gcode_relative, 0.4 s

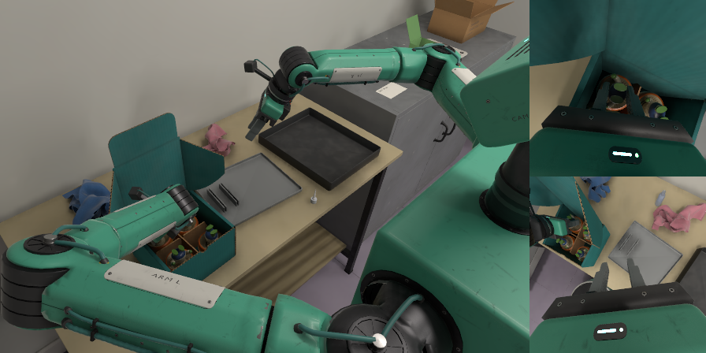R 641 -85 310, 34 33 -88, 65 -76 -3, 35. L 683 205 95, 52 8 -85, 28 -96 8, 31. Base. Camera 31 467 906, 52 -52 -68, -68 -74 4

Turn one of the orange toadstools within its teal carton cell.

T2 G91 G1 X-1.1 Y-1.0 Z-0.1 A-0.2 B-0.1 C15.2 S24.9
